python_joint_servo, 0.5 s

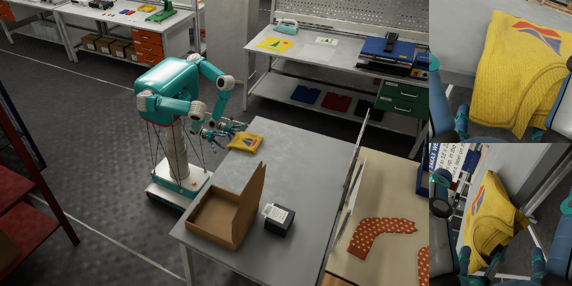R joints 97 5 -134 111 -164 107 173, 457 -70 823, 98 3 -17, -17 25 -95, 126, tips 0 -73 123, 95 0 110, 0 73 123, -69 0 123. L joints 97 1 -141 96 -161 92 132, 520 67 793, 98 -2 -18, 15 -49 86, 126, tips 0 94 109, 96 0 109, 0 -73 123, -70 0 123. Torso joints 393. Base. Camera 1166 -1385 2131, -38 65 -66, 87 49 -3
right.servo_j([1.689, 0.082, -2.337, 1.931, -2.856, 1.864, 3.012])
right.gripper.move(0.126)
right.move_thumb(0.000, -0.073, 0.123)
right.move_index(0.095, 0.000, 0.110)
right.move_middle(0.000, 0.073, 0.123)
right.move_ring(-0.069, 0.000, 0.123)
left.servo_j([1.697, 0.018, -2.453, 1.674, -2.813, 1.611, 2.304])
left.gripper.move(0.126)
left.move_thumb(0.000, 0.094, 0.109)
left.move_index(0.096, 0.000, 0.109)
left.move_middle(0.000, -0.073, 0.123)
left.move_ring(-0.070, 0.000, 0.123)
torso.move(0.393)
base.move(0.000, 0.000, 0.000)

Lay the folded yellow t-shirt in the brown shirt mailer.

right.servo_j([1.687, 0.083, -2.338, 1.872, -2.873, 1.803, 3.000])
right.move_index(0.097, 0.000, 0.108)
right.move_middle(0.000, 0.074, 0.123)
right.move_ring(-0.070, 0.000, 0.123)
left.servo_j([1.701, 0.056, -2.402, 1.742, -2.838, 1.664, 2.397])
left.move_index(0.097, 0.000, 0.108)
